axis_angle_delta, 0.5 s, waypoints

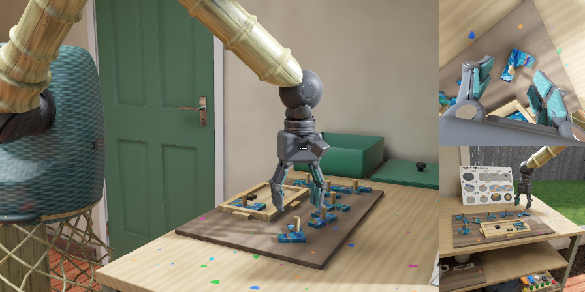R 781 -259 91, 0 -1 -100, -95 -32 1, 72. Base. Camera 793 -1139 370, -20 96 -18, 98 20 -1

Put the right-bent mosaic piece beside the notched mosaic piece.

position: -0.1 0.0 -4.6; rotation: 0.65 -0.76 0.00 0.5; gripper: 2.6
